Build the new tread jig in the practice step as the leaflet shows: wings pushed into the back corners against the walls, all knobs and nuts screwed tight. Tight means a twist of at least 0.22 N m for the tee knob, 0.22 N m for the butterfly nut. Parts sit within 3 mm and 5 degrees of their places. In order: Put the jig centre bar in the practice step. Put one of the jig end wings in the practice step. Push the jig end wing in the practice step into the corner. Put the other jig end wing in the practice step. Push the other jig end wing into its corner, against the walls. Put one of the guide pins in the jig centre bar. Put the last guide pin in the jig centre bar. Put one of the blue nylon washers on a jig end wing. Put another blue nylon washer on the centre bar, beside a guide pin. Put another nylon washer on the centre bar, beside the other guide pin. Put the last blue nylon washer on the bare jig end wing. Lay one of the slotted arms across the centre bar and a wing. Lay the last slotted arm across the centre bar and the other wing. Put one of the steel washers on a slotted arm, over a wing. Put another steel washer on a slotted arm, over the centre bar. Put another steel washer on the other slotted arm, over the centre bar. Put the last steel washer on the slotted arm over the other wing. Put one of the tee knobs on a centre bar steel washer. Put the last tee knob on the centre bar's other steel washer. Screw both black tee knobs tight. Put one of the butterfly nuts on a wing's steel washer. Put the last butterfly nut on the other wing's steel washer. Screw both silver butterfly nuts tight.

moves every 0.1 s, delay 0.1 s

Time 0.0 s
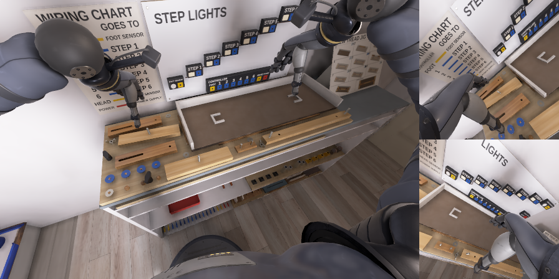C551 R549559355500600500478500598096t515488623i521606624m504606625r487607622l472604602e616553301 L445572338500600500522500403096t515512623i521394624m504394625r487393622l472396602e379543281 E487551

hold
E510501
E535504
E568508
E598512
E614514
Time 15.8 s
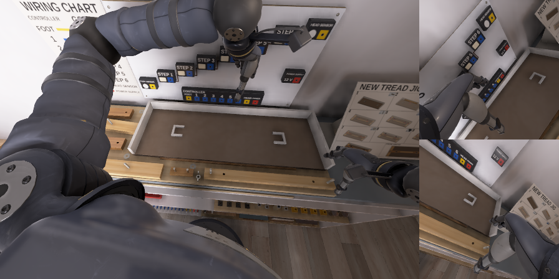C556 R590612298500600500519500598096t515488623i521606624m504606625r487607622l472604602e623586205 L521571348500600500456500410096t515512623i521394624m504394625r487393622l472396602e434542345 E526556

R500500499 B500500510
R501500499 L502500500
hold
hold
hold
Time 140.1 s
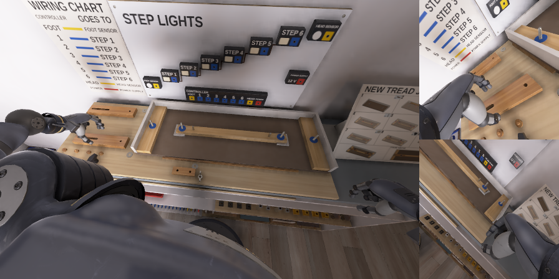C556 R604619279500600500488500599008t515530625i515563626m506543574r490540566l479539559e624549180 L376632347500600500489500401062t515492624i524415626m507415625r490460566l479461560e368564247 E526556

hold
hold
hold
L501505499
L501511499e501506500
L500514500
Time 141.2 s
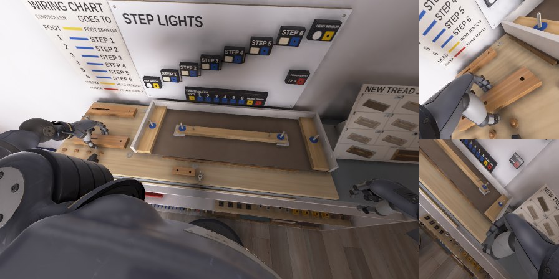C556 R604619279500600500488500599008t515530625i515563626m506543574r490540566l479539559e624549180 L376640347500600500489500401061t515491624i524415626m507415625r490460566l479461560e368566248 E526556

Lt500496500i500505500m500505500
Lt500496500i500505500m500505500
Li500505500m500501500
Lt500496500i500501500m500502500
Lt501488498i500504499m500505498r500500497l500500498
Lt502480497i499508499m499509498
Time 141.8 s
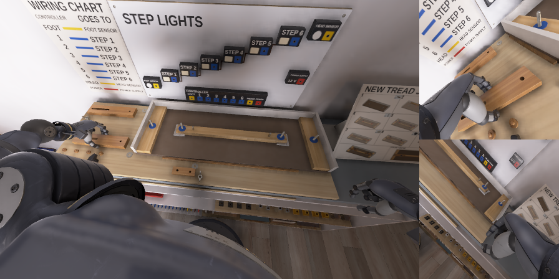C556 R604619279500600500488500599008t515530625i515563626m506543574r490540566l479539559e624549180 L376641347500600500489500401049t515485625i524421626m507421626r490460566l479461560e368567248 E526556

L500499500t502480496i499509498m499509497l500500497
L501492500t501479496i499511499m499511498r500500497
L502484500l501499498
L506476502r500500497l501499498e500496496
L513470504r500500497l501499498e500497497
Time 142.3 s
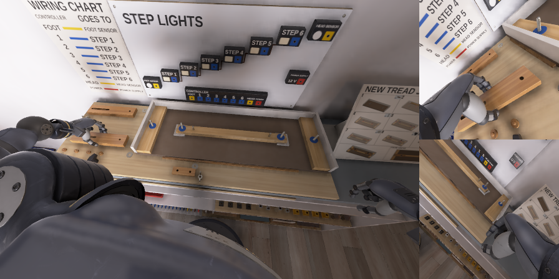C556 R604619279500600500488500599008t515530625i515563626m506543574r490540566l479539559e624549179 L377636347500600500489500401047t515483624i523422626m506422625r490460561l479460556e368565248 E526556

L526468507
L538471510m500511497r499500497l500500498
L546476512
L550482512r500499498l500500498e497502524
L552487510e497504526
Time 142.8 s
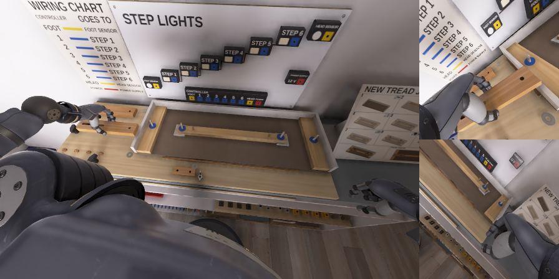C556 R604620279500600500488500599008t515530625i515563626m506543574r490540566l479539559e624549180 L395622352500600500489500401047t515483624i524422626m506422625r490460558l479459553e367563251 E526556

L552490509e498502532
L553492508r499499499l500499499e499498538
L554494508e500496543
L554496507e503492548
L554498505r500498499e507488553
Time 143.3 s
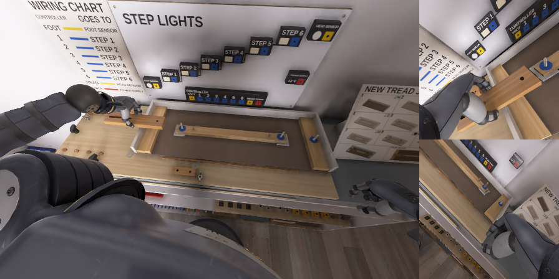C556 R604619279500600500488500599008t515530625i515563626m506543574r490540566l479539559e624549180 L423617357500600500489500401047t515483624i524422626m506422625r490458556l478458551e366563270 E526556

L554498504e511479558
L554499503e518475562
L554499503
L555499502
L555500500
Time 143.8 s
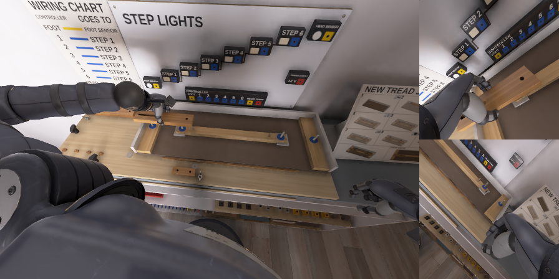C556 R604619279500600500488500599008t515530625i515563626m506543574r490540566l479539559e624549180 L453617359500600500489500401047t515483624i524422626m506422625r490457556l478458551e374552302 E526556

L555500500e544488555
L555499499e549490550
L555499498
L554498499
L554500497
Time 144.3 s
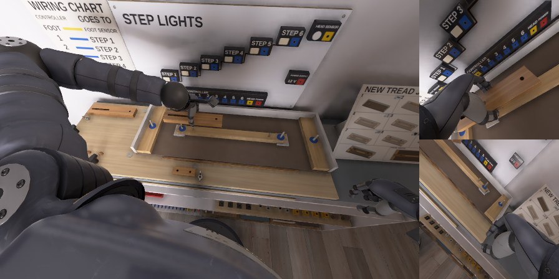C556 R604620279500600500488500599008t515530625i515563626m506543574r490540566l479539559e624549180 L482617359500600500489500401047t515483624i524422626m506422625r490457556l478458551e399545331 E526556

L554499496e557496527
L554499496e558495522
L554499496e556497517
L554499495e556501512
L553500495e556503507
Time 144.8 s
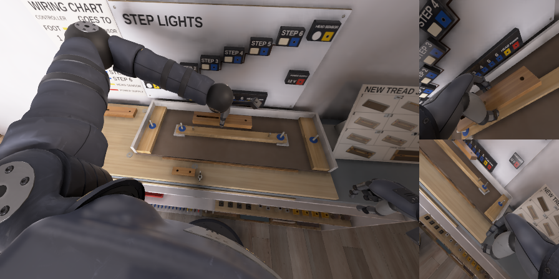C556 R604620279500600500488500599008t515530625i515563626m506543574r490540566l479539559e623549180 L512618357500600500489500401047t515483624i524422626m506422625r490457556l478458551e430544345 E526556

L553499494e555502503
L554498493
L554499493
L553500493
L553499492e550505489
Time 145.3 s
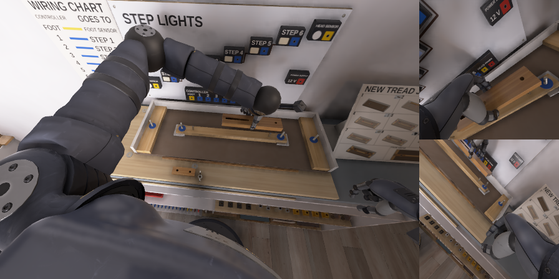C556 R604619279500600500488500599008t515530625i515563626m506543574r490540566l479539559e623549180 L541617354500600500489500401047t515483624i524422626m506422625r490457556l478458551e459545346 E526556

L553499492e551503485
L553499492e549506482
L552500491
L550501491e542520477
L542501492e535526478
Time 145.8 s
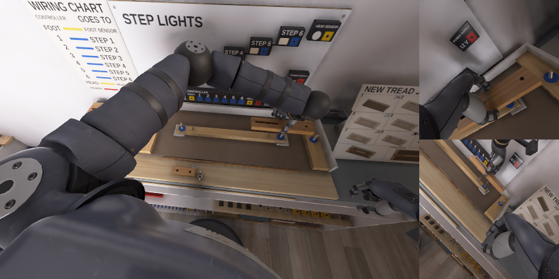C556 R604620279500600500488500599008t515530625i515563626m506543574r490540566l479539559e623549180 L570617349499600500489500401047t515483624i524422626m506422625r490457556l478458551e486549337 E526556

L531504494e525526481
L520506497e515519486
L511507499e509513491
L505504500e505508495
Le500502499
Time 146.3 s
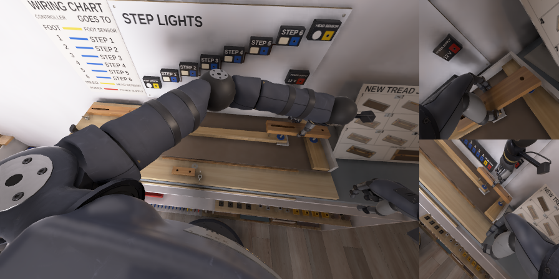C556 R604619279500600500488500599008t515530625i515563626m506543574r490540566l479539559e623549180 L583620347500600500489500401047t515483624i524422626m506422625r490457556l478458551e499560328 E526556

L499500500
hold
hold
hold
L500502499500500499500
L500504499e497509500
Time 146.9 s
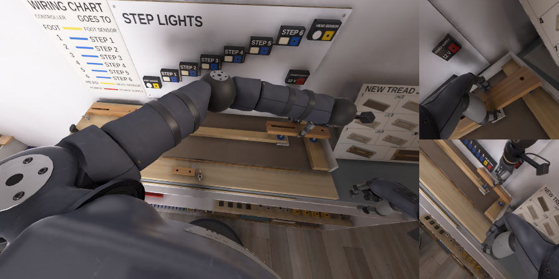C556 R604619279500600500488500599008t515530625i515563626m506543574r490540566l479539559e623549180 L583620347500600500489500401047t515483624i524422626m506422625r490457556l478458551e499561328 E526556

L500504499500500499500e498512499
L499504500e499510499
L499504500
L500504500t500479496i499511498
hold
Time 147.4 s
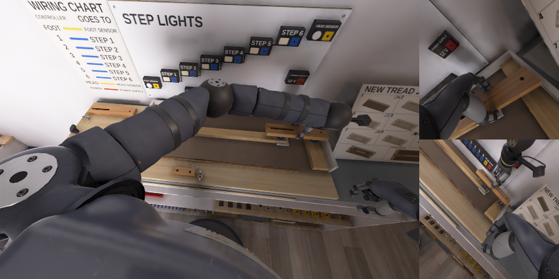C556 R604619279500600500488500599008t515530625i515563626m506543574r490540566l479539559e623549180 L583623347501600500489500401047t515483624i524422626m506422625r490457556l478458551e499565327 E526556

hold
hold
L499504500
L499508500
L499511500
L500511499
